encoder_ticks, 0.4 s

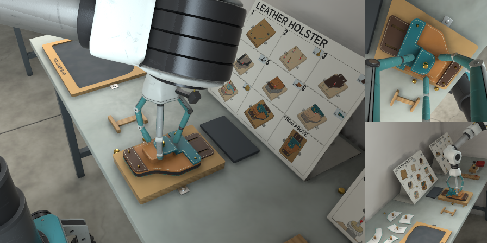R joints 84 45 -114 105 -101 65 64, 414 -156 58, -3 0 -100, -100 1 3, 62, tips 0 -37 200, 33 19 200, -32 19 200. Torso joints 407. Base. Camera 133 -782 704, 36 67 -64, 88 -47 0
3008,2560,751,3244,897,2786,2773,62,0,-37,200,33,19,200,-32,19,200,407,0,0,2048

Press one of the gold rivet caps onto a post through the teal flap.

3023,2530,762,3262,890,2820,2849,58,0,-34,200,29,17,200,-29,17,200,407,0,0,2048
